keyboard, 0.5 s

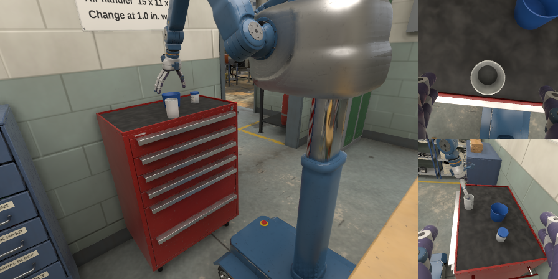R 131 -60 1370, -81 45 -37, -50 -19 85, 126, tips 0 -75 146, 12 74 147, -12 74 147. L -195 169 1078, -20 95 23, 75 0 66, 126, tips 0 75 145, 12 -74 147, -12 -74 147. Camera 1280, -2 39 92, 100 6 0

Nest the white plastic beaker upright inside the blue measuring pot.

L> a5 f35 w4 x26 thumb 0 -15 0 index 0 18 1 middle 0 18 1
